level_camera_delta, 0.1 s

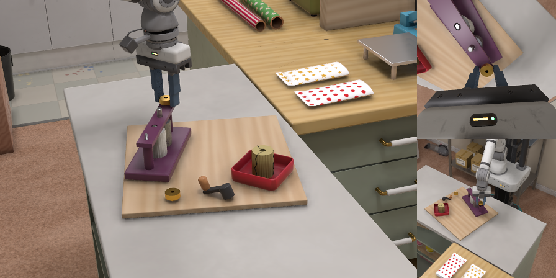R -113 598 1329, 1 100 0, -78 1 62, 33. Camera 708, -2 47 88, 100 4 0

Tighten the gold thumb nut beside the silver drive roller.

R500500499500446500500
